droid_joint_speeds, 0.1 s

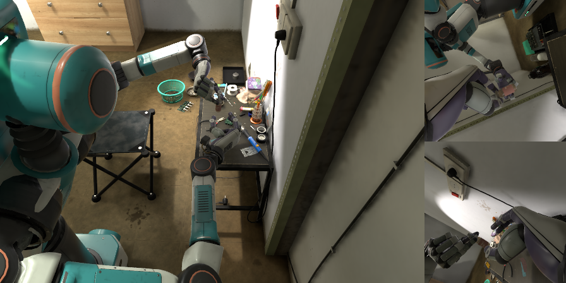R joints 84 -1 -92 91 145 26 8, 502 371 625, -25 97 6, 96 26 -7, 40, tips 15 20 122, 24 75 123, 6 75 123, -9 31 78, -18 32 70. L joints -1 64 43 95 -41 92 29, 488 431 657, 76 -52 -40, 56 83 -1, 0, tips 15 -35 122, 16 -63 122, 7 -33 70, -8 -29 65, -17 -31 57. Torso joints 21. Camera 486 -317 1223, -2 70 -72, 100 2 0

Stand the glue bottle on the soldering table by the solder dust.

[0.07, 0.69, -0.03, 0.76, 0.07, 0.06, -0.03, 0.56, 0.000, 0.000, 0.000, 0.000, 0.000, 0.000, 0.000, 0.000, 0.000, 0.000, 0.000, 0.000, 0.000, 0.000, 0.000, -0.16, -0.27, 0.13, 0.24, -0.21, -0.27, 0.10, 0.99, 0.000, 0.000, 0.000, 0.000, 0.000, 0.000, 0.000, 0.000, 0.000, 0.000, 0.000, 0.000, 0.000, 0.000, 0.000, 0.000]
